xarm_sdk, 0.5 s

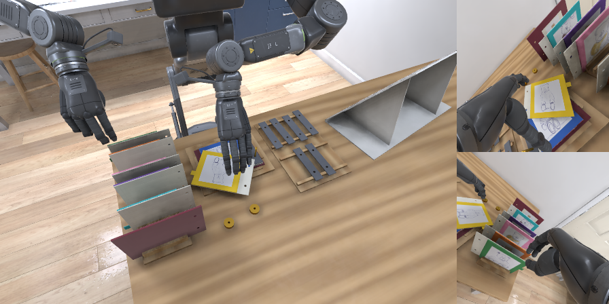R 433 -318 150, 14 2 -99, 98 11 14, 10, tips 15 34 125, 24 59 126, 7 59 125, -10 40 66, -21 39 60. L 494 -55 68, 0 0 -100, -99 13 0, 96, tips 16 29 113, 21 -122 114, 4 -122 115, -13 -122 112, -29 -119 91. Base. Camera 870 -165 556, -59 18 -79, 30 96 0
right.set_servo_cartesian([433.4, -318.4, 149.9, 171.8, 0.0, 96.2])
right.set_gripper_position(90)
right.move_thumb(15.1, 33.9, 124.6)
right.move_index(23.9, 59.1, 125.7)
right.move_middle(6.9, 59.1, 125.1)
right.move_ring(-10.0, 40.0, 66.0)
right.move_little(-21.4, 38.6, 59.6)
left.set_servo_cartesian([494.1, -55.4, 67.6, -179.8, -0.1, -97.6])
left.set_gripper_position(850)
left.move_thumb(16.1, 29.0, 113.4)
left.move_index(20.8, -121.6, 114.2)
left.move_middle(3.9, -121.9, 115.4)
left.move_ring(-12.6, -122.1, 111.8)
left.move_little(-28.6, -118.5, 90.9)
base.move(0.0, 0.0, 0.0)

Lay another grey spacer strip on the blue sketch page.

right.set_servo_cartesian([433.3, -318.5, 149.9, 171.8, 0.0, 96.2])
right.set_gripper_position(91)
right.move_thumb(14.9, 34.0, 124.6)
right.move_index(23.9, 59.9, 125.8)
right.move_middle(6.9, 59.0, 125.1)
right.move_ring(-10.2, 40.2, 65.1)
right.move_little(-21.2, 38.6, 59.7)
left.set_servo_cartesian([511.2, -70.4, 60.9, -180.0, -2.6, -112.3])
left.move_thumb(15.2, 28.9, 113.0)
left.move_index(20.7, -121.7, 114.4)
left.move_middle(3.9, -122.0, 115.3)
left.move_ring(-12.6, -122.9, 111.0)
left.move_little(-28.3, -117.9, 91.5)
base.move(0.2, 0.1, 0.0)
